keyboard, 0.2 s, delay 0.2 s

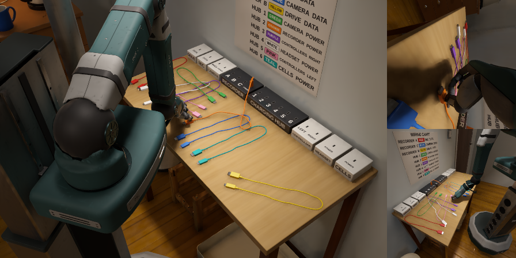R -57 892 1026, 59 76 26, -41 0 91, 0, tips 17 40 105, 20 51 107, 7 44 68. Base. Camera 897, -3 68 73, 100 5 0

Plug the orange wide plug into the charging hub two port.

> d3 s5
